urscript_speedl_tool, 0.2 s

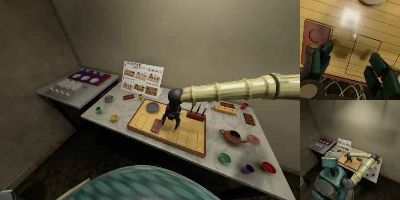R 132 552 384, 0 100 0, 92 0 -39, 72. Base. Camera 654, 0 67 74, 100 0 0

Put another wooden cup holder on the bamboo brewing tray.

speedl(in_tool([0.048, 0.272, -0.019, 0.00, 0.00, 0.00]), a=5)
rq_move(90)
set_base([0.000, 0.000, 0.00])
